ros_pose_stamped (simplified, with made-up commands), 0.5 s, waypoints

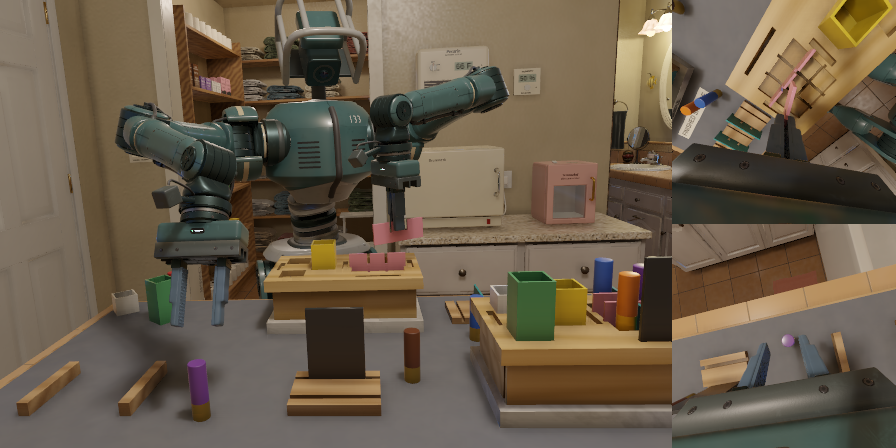R 659 -379 141, 44 -19 -88, -40 -92 0, 41. L 445 10 187, 0 4 -100, -100 -3 0, 3. Base. Camera 1280 -406 365, -93 32 -18, 34 94 -4
right_pose: {position: {x: 0.6594, y: -0.3793, z: 0.1415}, orientation: {x: 0.949, y: -0.199, z: 0.240, w: 0.048}}
right_gripper: {position: 0.0411}
left_pose: {position: {x: 0.4454, y: 0.0098, z: 0.1866}, orientation: {x: -0.718, y: 0.695, z: 0.015, w: 0.013}}
left_gripper: {position: 0.0028}
base: {forward: 0.0000, left: 0.0000, turn_left: 0.000}

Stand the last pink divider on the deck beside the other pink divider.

right_pose: {position: {x: 0.6701, y: -0.3882, z: 0.1224}, orientation: {x: 0.946, y: -0.198, z: 0.253, w: 0.049}}
left_pose: {position: {x: 0.4257, y: -0.0195, z: 0.1807}, orientation: {x: -0.584, y: 0.811, z: 0.014, w: 0.018}}
left_gripper: {position: 0.0000}
base: {forward: 0.0000, left: -0.0001, turn_left: 0.000}
